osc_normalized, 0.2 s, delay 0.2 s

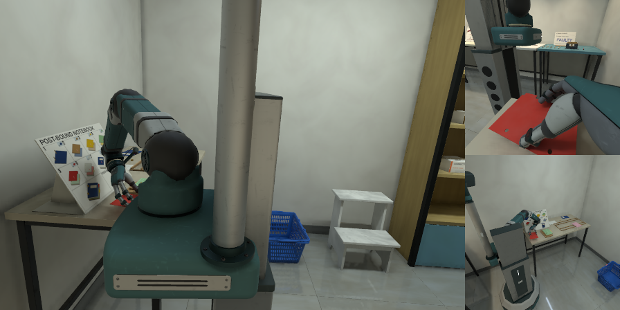R 252 -391 56, -64 15 -75, 14 99 7, 74, tips 17 0 126, 21 81 125, 4 98 125. Base. Camera -32 573 477, -7 -97 -25, -100 6 6

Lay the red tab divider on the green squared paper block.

[0.000, 0.000, 0.000, 0.000, 0.000, 0.000, -0.23, 0.000, 0.000, 0.000, 0.000, 0.000, 0.000, 0.000, 0.000, 0.000, -0.070, -0.001, 0.035]
